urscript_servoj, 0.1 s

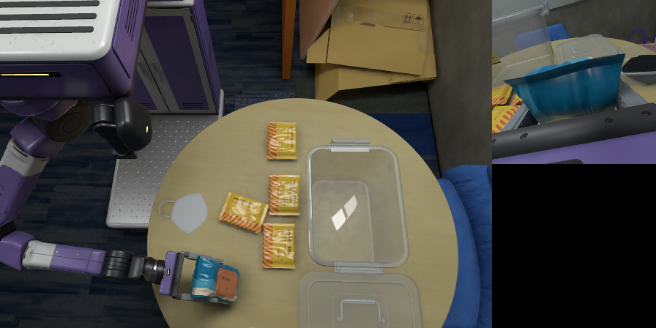R joints 43 67 -114 121 -125 9 2, 668 368 111, 9 96 -27, 100 -9 0, 90. Torso joints 328. Camera 773 517 1209, -38 -7 -92, -3 100 -6
servoj([0.7556, 1.1678, -1.9970, 2.1186, -2.1766, 0.1569, 0.0372])
rq_move(47)
set_torso([0.328])

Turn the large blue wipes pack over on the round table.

servoj([0.7760, 1.2103, -2.0835, 2.0955, -2.1602, 0.0544, 0.0059])
rq_move(36)
